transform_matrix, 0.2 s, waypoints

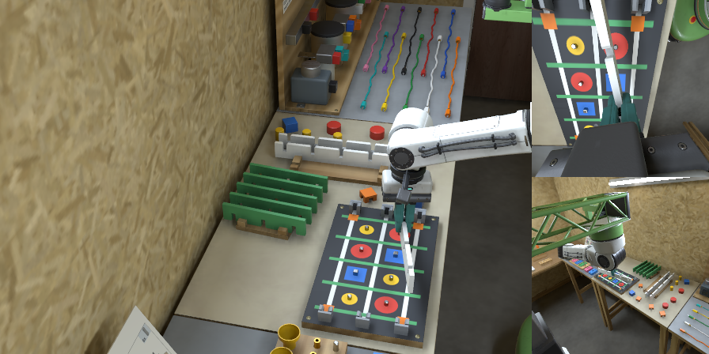R 566 332 105, 0 4 -100, -98 -22 -1, 9. Base. Camera 474 1520 1081, 25 -77 -59, -96 -28 -4
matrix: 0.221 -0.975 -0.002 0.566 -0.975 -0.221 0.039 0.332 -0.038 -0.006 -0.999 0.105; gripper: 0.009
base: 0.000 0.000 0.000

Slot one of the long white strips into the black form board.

matrix: 0.092 -0.996 0.003 0.547 -0.995 -0.092 0.038 0.360 -0.038 -0.006 -0.999 0.099; gripper: 0.000
